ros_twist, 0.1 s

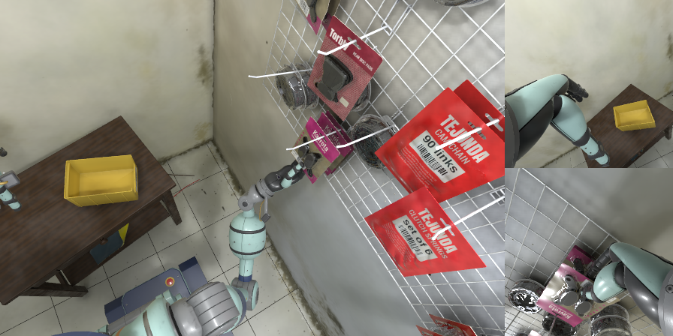R 265 -622 478, 1 -26 97, 0 -97 -26, 1, tips 15 39 125, 21 54 126, 4 55 125, -13 54 122. L 454 0 675, 0 0 -100, -100 0 0, 96, tips 15 12 123, 21 -106 124, 4 -106 125, -13 -107 122. Camera 77 -236 1282, 28 -29 -92, -49 -86 12

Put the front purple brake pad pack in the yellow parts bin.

right_twist: {linear: {x: 0.000, y: 0.031, z: 0.006}, angular: {x: -0.13, y: 0.00, z: 0.00}}
right_gripper: {position: 0.000}
right_thumb: {thumb_x: 0.000, thumb_y: 0.000, thumb_z: 0.000}
right_index: {index_x: 0.000, index_y: 0.012, index_z: -0.009}
right_middle: {middle_x: 0.000, middle_y: 0.000, middle_z: 0.000}
right_ring: {ring_x: 0.000, ring_y: -0.018, ring_z: 0.001}
left_twist: {linear: {x: 0.000, y: 0.000, z: 0.000}, angular: {x: 0.00, y: 0.00, z: 0.00}}
left_gripper: {position: 0.096}
left_thumb: {thumb_x: 0.000, thumb_y: 0.000, thumb_z: 0.000}
left_index: {index_x: 0.000, index_y: 0.000, index_z: 0.000}
left_middle: {middle_x: 0.000, middle_y: 0.000, middle_z: 0.000}
left_ring: {ring_x: 0.000, ring_y: 0.000, ring_z: 0.000}
